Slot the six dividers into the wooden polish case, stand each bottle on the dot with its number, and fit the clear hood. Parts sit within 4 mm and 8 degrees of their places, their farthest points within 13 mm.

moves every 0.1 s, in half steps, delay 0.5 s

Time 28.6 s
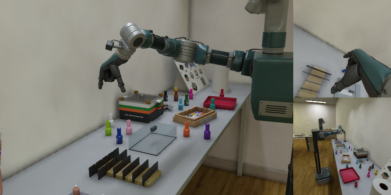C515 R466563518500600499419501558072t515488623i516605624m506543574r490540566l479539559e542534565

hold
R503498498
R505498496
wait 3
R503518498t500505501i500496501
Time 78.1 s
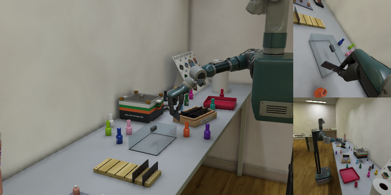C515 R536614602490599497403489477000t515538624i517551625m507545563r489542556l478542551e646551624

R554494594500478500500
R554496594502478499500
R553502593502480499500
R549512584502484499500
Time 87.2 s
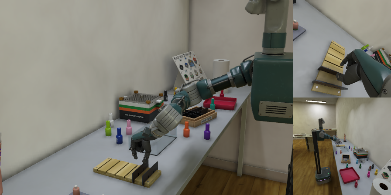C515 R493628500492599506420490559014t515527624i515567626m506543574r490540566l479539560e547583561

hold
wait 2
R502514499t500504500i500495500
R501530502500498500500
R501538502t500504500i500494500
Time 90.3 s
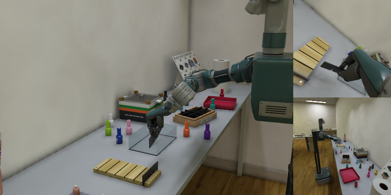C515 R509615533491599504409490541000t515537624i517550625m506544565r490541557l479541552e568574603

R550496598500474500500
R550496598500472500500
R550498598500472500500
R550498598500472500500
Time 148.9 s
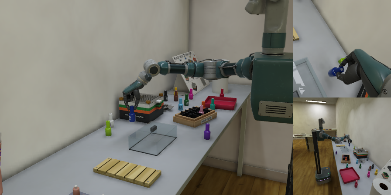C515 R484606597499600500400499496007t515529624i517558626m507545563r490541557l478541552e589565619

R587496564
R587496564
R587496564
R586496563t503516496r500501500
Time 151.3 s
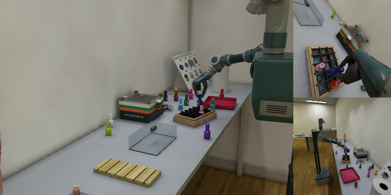C515 R577615670500600499400500496007t516529625i517558626m507545563r490543556l478542551e659544619

R499522498501500502500
R500526497
R502530499
R500532497
R500530497
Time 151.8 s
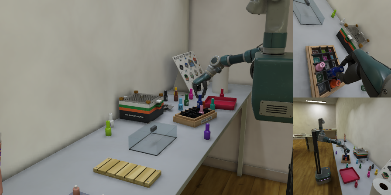C515 R577615670500600500400500496007t516529625i517558626m507545563r490543556l478542551e658544620

R502526496
R500518497
R500512497
hold
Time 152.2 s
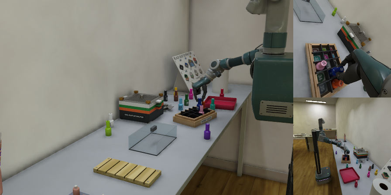C515 R576622670500600500400500496007t516529625i517558626m507545563r490543556l478542551e657546620

R502500496
hold
hold
R500498497t502512497i501489496
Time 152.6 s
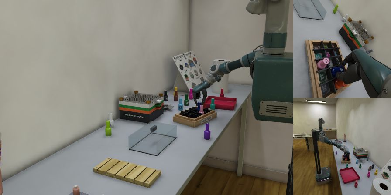C515 R576627670500600500400500496007t516529625i517558626m507545563r490543556l478542551e655547621

Rt501504499i500496499
Rt500499500i500501500
Rt500498500
R500496497t500498500i500502500
Rt500498500i500502500
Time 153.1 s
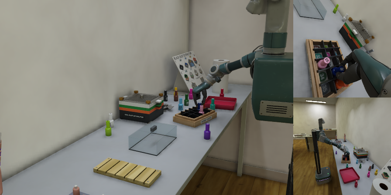C515 R576628670500600500400500496007t516529625i517558626m507545563r490543556l478542551e655547621

R502492496t500495500i500507500m500500502r500499501l500499501
R502484496t499492500i499512500r500499502
R502464496t499494500i499510499m500499507r500498506l500499504
R500446497t500499500m500500506r500499504l501497505
R500446497t500501500m500500506r500497504l501498506
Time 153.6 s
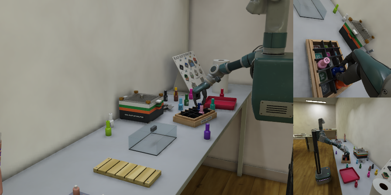C515 R576628670500600500400500496011t516527625i516560626m507545563r490543556l478542551e655547621

R501458494m500500505r500498503
R502476496m500499504r500499503l500501503
R500490497l500500502
hold
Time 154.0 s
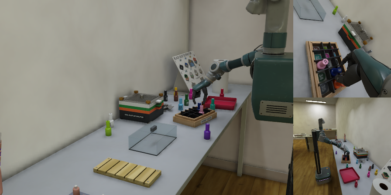C515 R576621670500600500400500496023t515520625i516572625m507544568r490541561l478540554e657545620

Rr500501501
R500498497r500501501
Rr500501501
Rr500500501 B500499500
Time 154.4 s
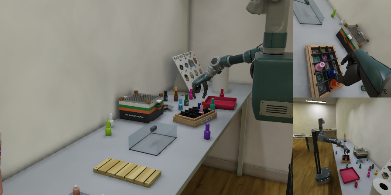C515 R577615670500600500400500496022t515521625i516572625m507544573r490539564l478539559e659544619

B500497500
B500493500
B499488500
B499484500
B499481500
B499477500
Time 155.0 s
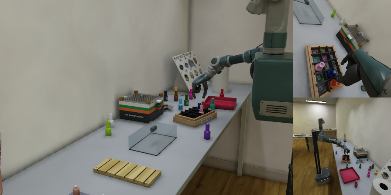C515 R576615670500600500400500496022t515521625i516572625m507543574r490540566l478539560e659544620

B499474500
B499471500
B499468500
B499465500
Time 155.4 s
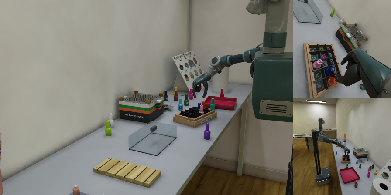C515 R578615674500600500400500496022t515521625i516572625m507543574r490540566l478539560e660544624

B499463500
B499461500
B498458500
B498456500
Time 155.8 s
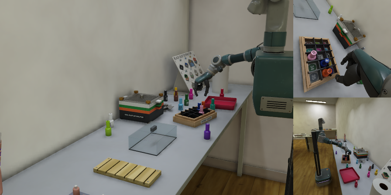C515 R583615686500600500400500496022t515521625i516572625m507543574r490540566l478539560e665544637

B498455500
B499454500
B499453500
B498452500
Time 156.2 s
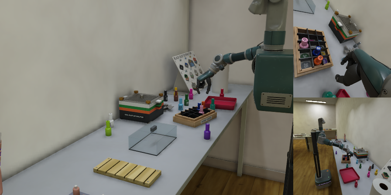C515 R588615699500600500400500496022t515521625i516572625m507543574r490540566l478539560e670544648

B498452500
B498453499
B499453499
B498454500
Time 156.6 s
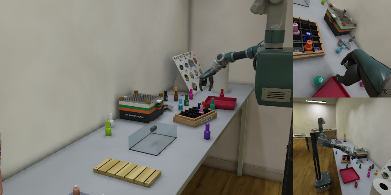C515 R596615719500600500400500496022t515521625i516572625m507543574r490540566l478539560e679544670

B498455500
B498457500
B499458500
B499460500
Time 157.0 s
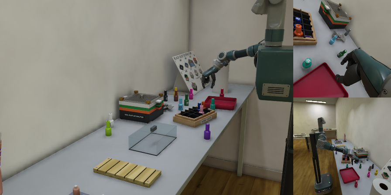C515 R604616738500600500400500496022t515521625i516572625m507543574r490540566l478539560e687544689

B499462500
B499465500
B499468500
B498471500
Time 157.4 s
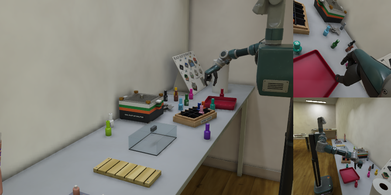C515 R612615755500600500400500496022t515521625i516572625m507543574r490540566l478539560e694544706

B498474500
B499477500
B500480500
B500484500
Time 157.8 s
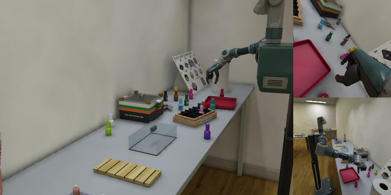C515 R617616770500600500400500496022t515521625i516572625m507543574r490540566l478539560e700544721

B500488500
B500492500
hold
hold
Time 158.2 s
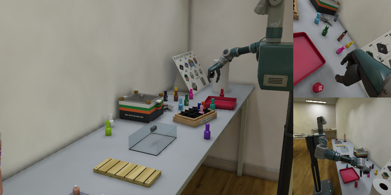C515 R621615779500600500400500496022t515521625i516572625m507543574r490540566l478539560e703544728

hold
hold
hold
R501498494t499499500i499501500
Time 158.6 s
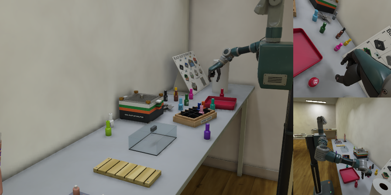C515 R623616784500600500400500496022t515521625i516572625m507543574r490540566l478539560e705544733

R497498480500498500500t499496500i499504500
R491496459500494500500
R483496432500490500500
R479496410500488500500t500499500
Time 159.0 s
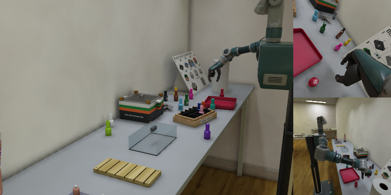C515 R623615784500600500400500496022t515521625i516572625m507543574r490540566l478539560e705544733

R475496395500484500500
R474494391500480500500
R470496389500478500500
R470496389500478500500
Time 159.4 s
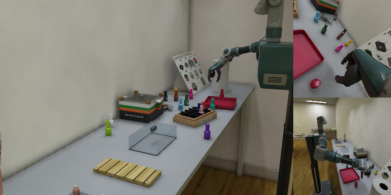C515 R622615780500600500400500494026t515518625i515575625m507543574r490540566l478539560e706544733

R472496388500476500500
R473496389498474501500
R473496389497472500500
R470496389499472498500
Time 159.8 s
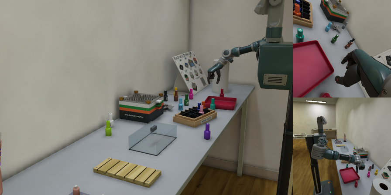C515 R617614760500600500402500483027t515517625i515576625m507543574r490540566l478539560e710540731

R472496388500472500500
R472496388500470500500
R472496388500470500500
R472498388498470501500
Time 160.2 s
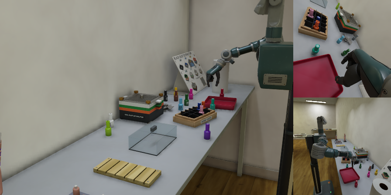C515 R611614734500600500407500463027t515517625i515576625m507543574r490540566l478539560e708540731

R473498389498468501500
R473496389499468498500
R472496388499468498500
R472496388500468500500e406550512
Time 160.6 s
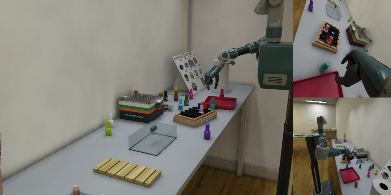C515 R605613711500600500417500444027t515517625i515576625m507543574r490540566l478539560e701546735

R472496388500468500500e400544508
R474496387500470500500
R475498388498470501500
R473496389498470501500
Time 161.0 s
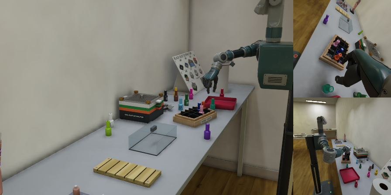C515 R600612690500600500430500429027t515517625i515576625m507543574r490540566l478539560e690553739

R473496389500470500500
R474496387500472500500
R474496387500472500500e381524447
R475496388498474501500e388516440
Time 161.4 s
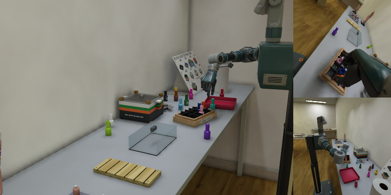C515 R593612664500600500451500413027t515517625i515576625m507543574r490540566l478539560e661567739

R473496389498476501500
R473496389498476501500
R475494388500478500500
R476496390500480500500
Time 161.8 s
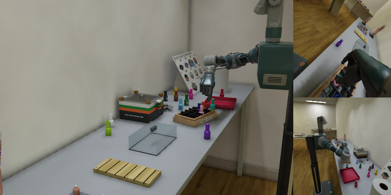C515 R588611644500600500468500405027t515517625i515576625m507543574r490540566l478539560e641573733

R476502393498482501500
R476512400498484501500
R483530422500488500500
R489546446
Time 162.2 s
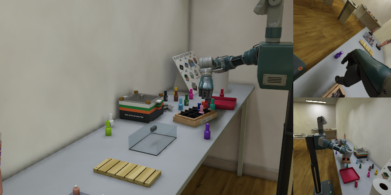C515 R581610618500600500489500401027t515517625i515576625m507543574r490540566l478539560e612577713

R495550471498498501500
R499540488
R500524497e503506500
hold
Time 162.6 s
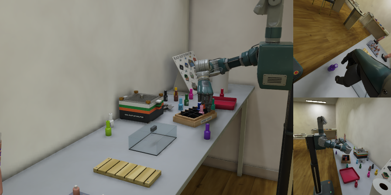C515 R576612596500600500502500400027t515517625i515576625m507543574r490540566l478539560e599579694

hold
hold
R506514498501498502500t500504500i500497500
R510528497t500506500i500495500
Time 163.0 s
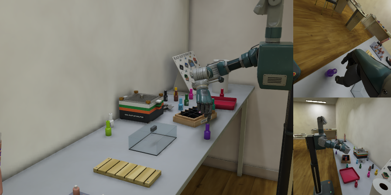C515 R575621591501600500504500400027t515517625i515576625m507543574r490540566l478539560e600583691

R509536498
R503534498t500505500i500495500
R502528499t500505500i500495500
R503520498t500505500
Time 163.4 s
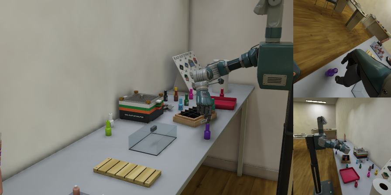C515 R575621591500600500504500400027t515517625i515576625m507543574r490540566l478539560e600583691

Rt500505500i500495500
Rt500505500i500495500
R500500497t500505500i500495500
Rt500505500i500495500
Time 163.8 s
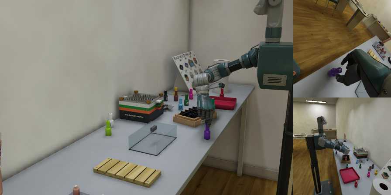C515 R576628591500600500504500400019t515523625i515571625m507543574r490540566l478539560e601586691

Rt500505500i501495500
Rt500503499i500497499
R502500499t501509497i501492497m500500499r500501498l501500498
R502498499t501514495i502487495m500500497r500500497
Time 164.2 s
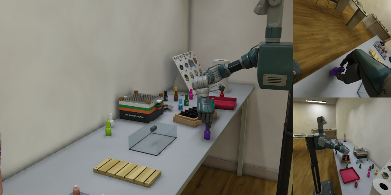C515 R576631591500600500504500400010t515529625i515566625m507543574r490540566l478539560e602588691

R502482499t501515495i502486496l501500497
R500462500i502486496m500500497r500500497
R500438507m500500497r500500497l501500497
R501420517m500500497
R502416539m500500497r500500497l500500498
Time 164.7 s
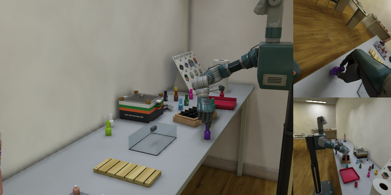C515 R576631591500600500504500400005t515533625i515562625m507543573r490540565l479539559e602588691

R502426562m500500497l500500498
R503444583
R503460596m500500497r499501498l500501498
R504474600e553480575
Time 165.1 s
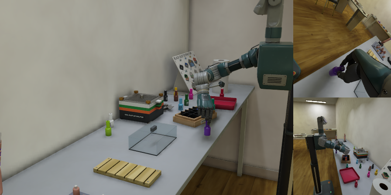C515 R576621592500600500504500400005t515533624i515562625m507544569r491540561l479539555e600582693

R502482602e559484573
R502488602m500501498r500501499l500501499e564490567
R504490603e565488561
R504490603499500498500
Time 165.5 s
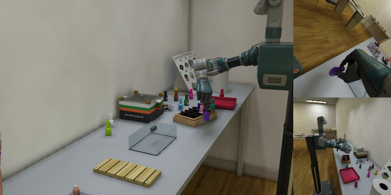C515 R576607607499600500504500400005t515533624i515562625m507544566r491540559l479539553e606576706

R502488602t502513496r500501499l500501499
R502490602
R502492604
R502494604
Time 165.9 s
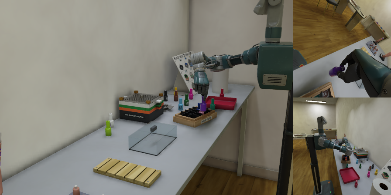C515 R576603629499600500504500400005t515533624i515562625m507544564r490541557l479541552e619573721

R502498602
R503510596e550488522
R503524589e546492518
R502542569e536504510
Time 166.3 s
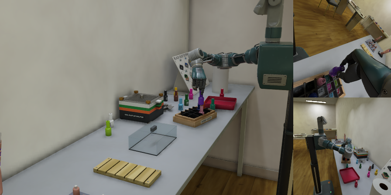C515 R577601652500600499504499400005t515533624i515562625m507545563r490542556l478542551e633571730

R502556546e526514505
R501554524e516514501
R500540510
R500520500
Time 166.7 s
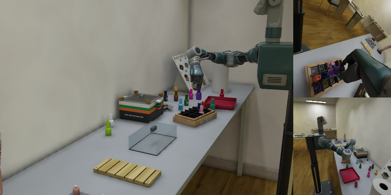C515 R577602671500600499504499400005t515533624i515562625m507545563r490542556l478542551e642569734

hold
hold
R506506501
R507514502498500501500
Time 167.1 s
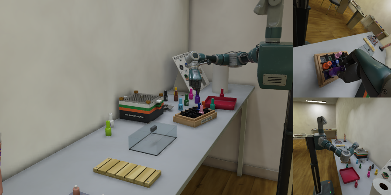C515 R577613683500600499504499400005t515533624i515562625m507545563r490542556l478542551e648571736

R507522502
R504526502497500500500
R504530499
R502530496
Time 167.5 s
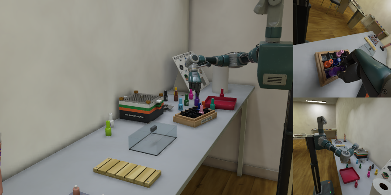C515 R577615683500600499504499400005t515533624i515562625m507545563r490542556l478542551e648572736

R502528496
R500524497
R500518497
R500514497
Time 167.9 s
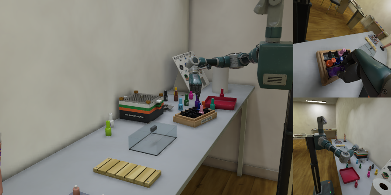C515 R578619684500600498504498400005t515533624i515562625m507545563r490542556l478542551e650573735

hold
hold
R502500499t500510497i502489497r500501500
Rt500503499i501496499
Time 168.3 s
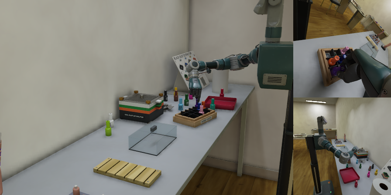C515 R578626684501600497504497400005t515533624i515562625m507545563r490542556l478542551e650576735

Rt500499500i500501500r500499500
Rt500499500r500499500
R502498499t500498500i499502500
Rt500498500i499502500
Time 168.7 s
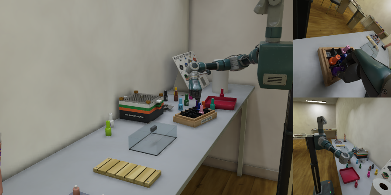C515 R578627684500600497504497400005t515533624i515562625m507545563r490542556l478542551e650576735

R502492496t500493500i500506500m500500502r500500501l500499501
R502484496t500489500i500510500r500498503
R500462500t500489500i500510500m500499507r500499506l500499504
R499442506500504500500t500492500i500506500m499498508r500499504l501499503
R496434521500510500500m499499507r500500503l501499506
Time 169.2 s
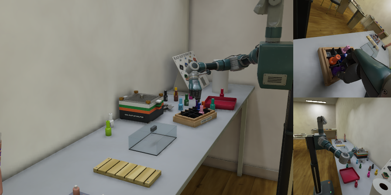C515 R578627684500600497504497400008t515531624i515564626m507545563r490542556l478542551e650576735

R490440540500516500500m499500505r500500502l500500503
R486460561500524500500l500500503e520472513
R485478572502532499500r500500502l500500502
R485490572503538500500r500500502
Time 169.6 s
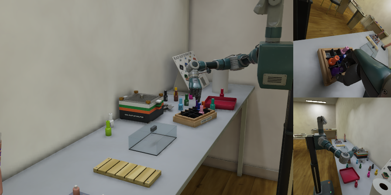C515 R578623685500600497504497400022t515522624i515574626m507544566r490540559l478541552e650575735

R486496567501538502500r500500502
R487498563500538500500r500500502
R488498560502538499500l501499501
R487498555503538500500
